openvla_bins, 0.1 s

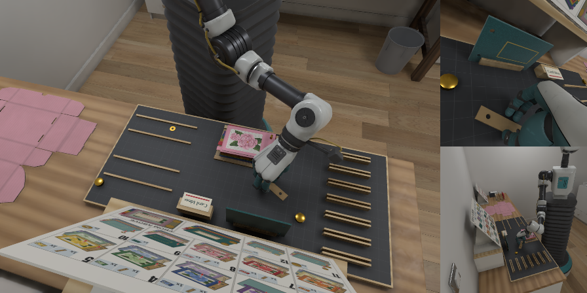R 136 100 754, 3 53 84, -79 53 -31, 19, tips 14 30 124, 24 64 125, 6 64 126, -10 41 66, -21 39 60. Base. Camera 725, -3 -53 -85

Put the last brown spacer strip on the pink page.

128 128 128 128 128 128 40 128 131 128 128 126 128 128 126 128 128 128 128 128 128 128 128 128 128
